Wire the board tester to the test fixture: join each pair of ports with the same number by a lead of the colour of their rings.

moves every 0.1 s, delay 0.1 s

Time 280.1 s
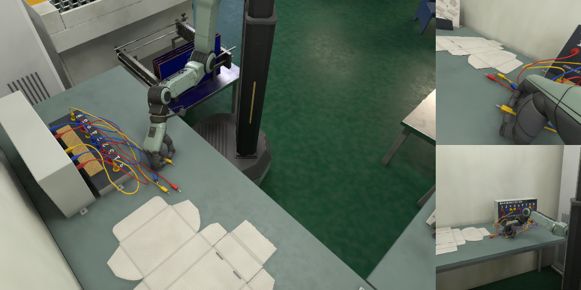C551 R446750434528595484450500413003t522541629i524572631m508553590r487548580e480713547

Rt500498499i500499499
Rt501509494i502490494m500500498r500501498
Rt503520487i504481487m500500496r500500496
Rt504527483i505475483
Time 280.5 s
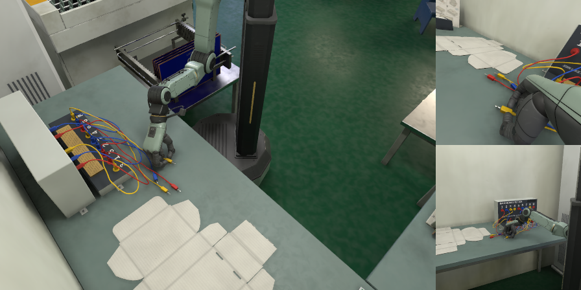C551 R446750434528595484450500413001t522541628i525569630m508553589r487548579e480713547

Rm500500496r500500497
Rt504528483i505474482m500500496r500500497
Ri505474481m500500496r500500497
Rm500500496r500501497
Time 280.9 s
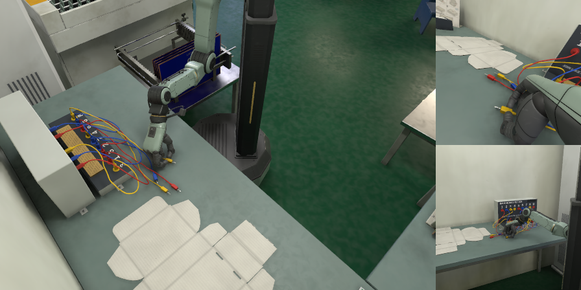C551 R446750434528595484450500413000t522542628i525569631m508553584r487548574e480713547

R500499500t505528482m500500496r500501497
R499497501
R498494501m500500497r500501497
R495488503500502500500
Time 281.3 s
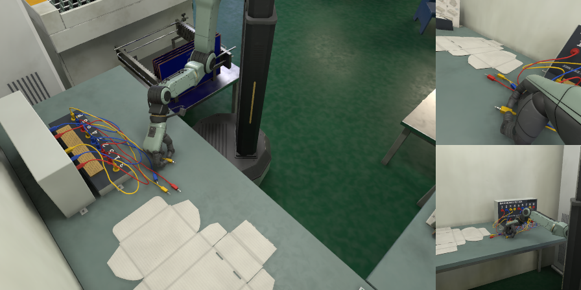C551 R446750434528595484450500413000t522543628i525569631m508553579r487549571e480713547

R491482505500504499500i506473480m500501498r500501498
R485474509500508499500
R478467512500512498500i506473480r500501499
R472463516501517497500
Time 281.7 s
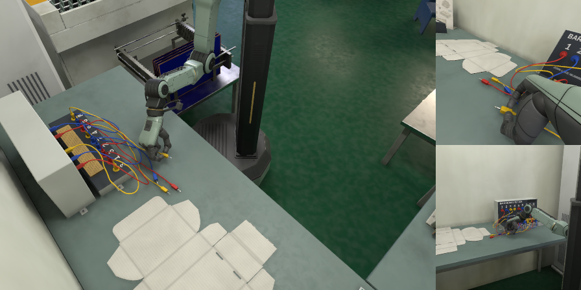C551 R442742436528594482444500417000t522543628i524569631m508554576r487551568e479712547

R467460519501521497500
R464459520501523497500
R462459521501523496500
R461460522500523496500
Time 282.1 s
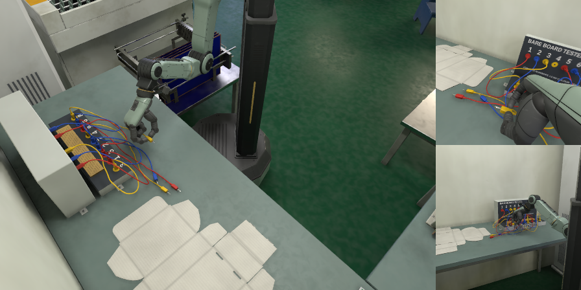C551 R428725444526593474422504437000t522543628i524569631m508554576r487551567e476712545

R461462522501524497500
R459465523501524497500
R457468524501524496500
R455475525501524496500
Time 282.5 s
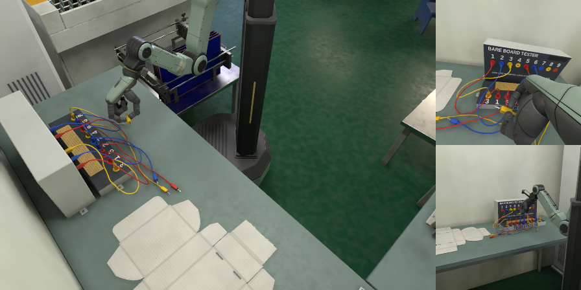C551 R411708453520592465406508468000t522543628i524569631m508554576r487551567e468709539

R453482526501524497500
R451490527501524497500
R450496528501524497500
R449501528501524497500
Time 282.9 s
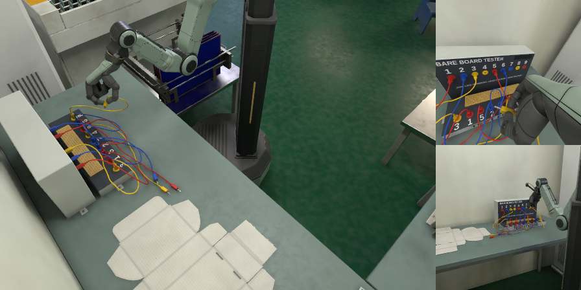C551 R390700465512591459401515503000t522543628i524569631m508554576r487551567e458705535

R449505527501524496500
R449508523501524497500
R452510517501524497500
R456512507501524497500
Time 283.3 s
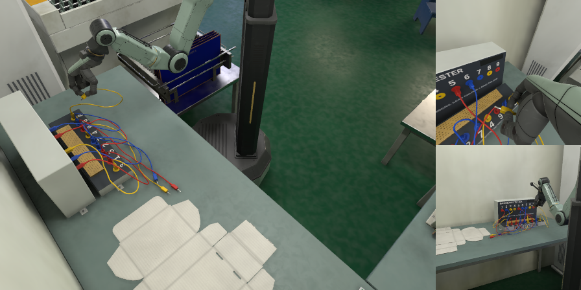C551 R368702476503590457410520538000t522543628i524569631m508554576r487551567e448700534

R460513497501524497500
R465514487501522498500
R470514479501520498500
R474513477501516499500
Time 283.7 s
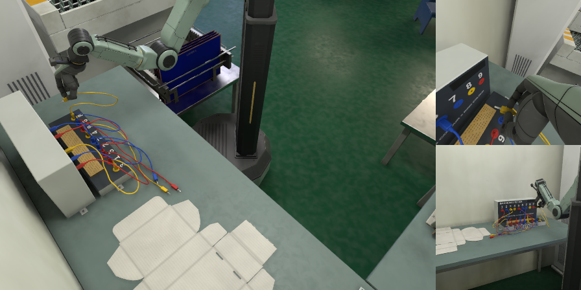C551 R350707476493591459429525566000t522543628i524569631m508554576r487551567e438692527

R477510478500511499500
R481507482500507500500
R485504487
R491503491500501500500
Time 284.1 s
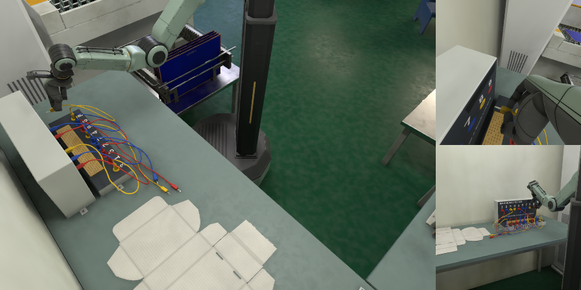C551 R339712467488591461443526578000t522543628i524569631m508554576r487551567e431681519

R495502495
R497500497
hold
hold
